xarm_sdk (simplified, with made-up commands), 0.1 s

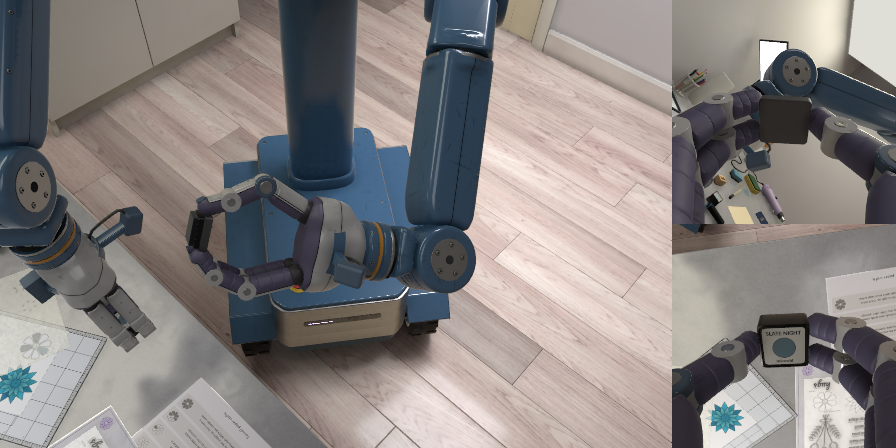R 637 -306 111, -1 20 -98, 84 54 10, 28, tips 0 -23 145, 12 22 146, -12 22 146. L 664 -185 281, 0 -93 36, -57 30 77, 28, tips 0 23 145, 12 -22 146, -12 -22 146. Camera 1040 -120 745, -62 9 -78, 14 99 0
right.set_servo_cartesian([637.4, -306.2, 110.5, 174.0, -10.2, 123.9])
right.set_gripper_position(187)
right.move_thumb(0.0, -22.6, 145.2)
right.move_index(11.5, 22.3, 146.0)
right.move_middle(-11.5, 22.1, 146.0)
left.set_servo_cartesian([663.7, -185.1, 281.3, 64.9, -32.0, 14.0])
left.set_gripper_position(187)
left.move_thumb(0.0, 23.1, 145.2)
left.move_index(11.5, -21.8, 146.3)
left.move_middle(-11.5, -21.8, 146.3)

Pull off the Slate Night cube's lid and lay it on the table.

right.set_servo_cartesian([634.3, -314.1, 78.1, 177.8, -3.5, 127.6])
right.set_gripper_position(84)
right.move_thumb(0.0, -3.6, 138.2)
right.move_index(11.5, 7.2, 141.0)
right.move_middle(-11.5, 7.1, 141.0)
left.set_servo_cartesian([663.5, -185.0, 281.5, 64.8, -32.1, 14.0])
left.set_gripper_position(88)
left.move_thumb(0.0, 4.0, 138.2)
left.move_index(11.5, -5.0, 140.5)
left.move_middle(-11.5, -5.0, 140.5)
